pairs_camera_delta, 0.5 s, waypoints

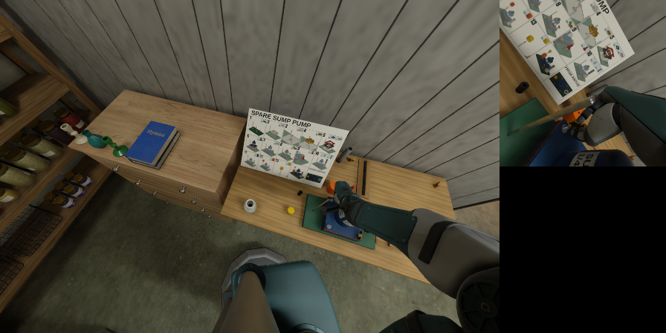R 360 128 694, 20 47 86, 22 -88 43, 3, tips 15 33 124, 16 57 125, 7 45 63. Base. Head 83 62. Camera 1635, 0 -47 -88

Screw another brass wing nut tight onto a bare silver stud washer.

position x=-1 y=+4 z=+10 rotation rx=+0.0 ry=-0.2 rz=+0.7 grip=-3 thumb thumb_x=+2 thumb_y=+17 thumb_z=-6 index index_x=+2 index_y=-14 index_z=-5 | base forward=+0 left=+0 turn_left=+0.0
